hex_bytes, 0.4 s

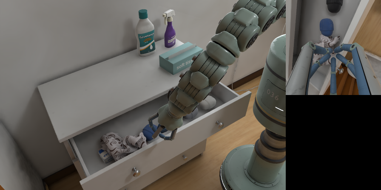R -3 744 629, -30 90 33, -10 32 -94, 15, tips 0 -13 191, 13 -4 192, 8 11 192, -9 12 191, -13 -4 191. Camera 923, -6 65 76, 100 9 0

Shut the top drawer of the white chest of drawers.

AD5A0194DA936DA82CEEE8007F87FD8068027F97FD80C7F97FB80680A807802806
